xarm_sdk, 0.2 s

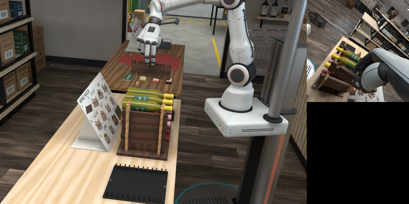R 466 -219 395, 3 0 -100, 43 90 1, 5, tips 22 53 176, 34 80 178, 8 80 178, -15 61 79, -31 59 72. Base. Camera 796 1380 897, -20 -89 -41, -98 19 6
arm.set_servo_cartesian([466.1, -219.1, 394.7, 179.5, 1.4, 154.3])
arm.set_gripper_position(33)
arm.move_thumb(21.6, 53.1, 175.8)
arm.move_index(33.7, 79.7, 177.7)
arm.move_middle(8.1, 79.8, 177.5)
arm.move_ring(-14.8, 61.2, 79.3)
arm.move_little(-31.4, 59.0, 72.0)
base.move(0.0, 0.0, 0.0)

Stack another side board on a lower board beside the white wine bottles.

arm.set_servo_cartesian([457.2, -203.3, 387.5, 178.9, -0.4, 161.7])
arm.set_gripper_position(0)
arm.move_thumb(26.4, 91.2, 158.3)
arm.move_index(29.7, 60.3, 169.0)
arm.move_middle(7.3, 61.1, 168.1)
arm.move_ring(-15.1, 61.7, 79.0)
arm.move_little(-30.7, 59.0, 71.9)
